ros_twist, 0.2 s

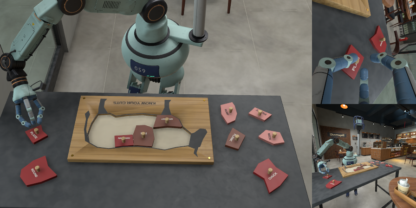R 566 -267 56, 58 58 -58, 82 -40 42, 30, tips 0 -23 147, 19 11 146, -20 12 146. Base. Camera 1291 498 1194, -63 -23 -74, -34 94 0

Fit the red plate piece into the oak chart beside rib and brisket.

twist: {linear: {x: 0.000, y: 0.000, z: 0.000}, angular: {x: 0.00, y: 0.00, z: 0.00}}
gripper: {position: 0.030}
thumb: {thumb_x: 0.000, thumb_y: 0.000, thumb_z: 0.000}
index: {index_x: 0.000, index_y: 0.000, index_z: 0.000}
middle: {middle_x: 0.000, middle_y: 0.000, middle_z: 0.000}
cmd_vel: {linear: {x: 0.000, y: 0.000}, angular: {z: 0.00}}
